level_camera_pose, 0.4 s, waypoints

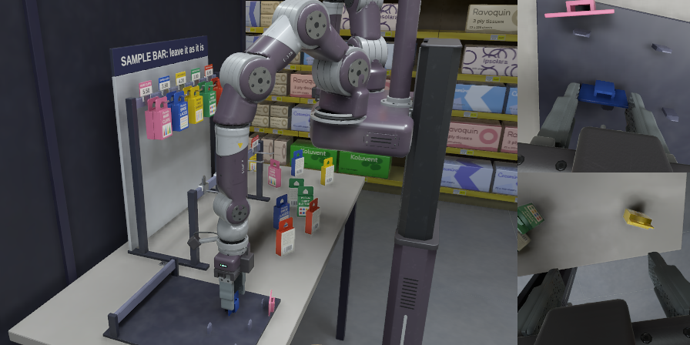R 239 401 1650, 0 100 0, 36 0 93, 94. L -53 635 902, 0 100 0, -36 0 -93, 53. Base. Camera 1480, 0 35 94, 100 -1 0
R560600663500600500536500593094 L487659476500600500464500407053 B500500500

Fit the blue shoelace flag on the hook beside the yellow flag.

R560600662 L487655476500600500464500407043
